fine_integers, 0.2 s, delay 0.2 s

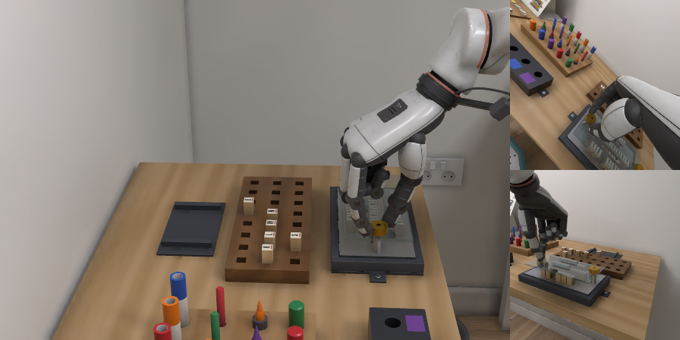R 343 -294 78, 1 -1 -100, 99 -10 2, 7, tips 13 47 177, 29 87 179, 9 63 102, -14 58 92, -30 57 82. Base. Camera 781 586 642, -25 -86 -44, -96 28 -2
34318,-29409,7828,23227,20920,89,706,1262,4682,17679,2882,8739,17919,949,6297,10186,-1399,5848,9154,-3001,5734,8196,0,0,0

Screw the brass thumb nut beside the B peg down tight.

34285,-29393,7854,23236,20913,87,730,2152,4225,17700,2192,9029,17896,947,6289,10189,-1405,5845,9077,-2961,5738,8208,7,-7,0
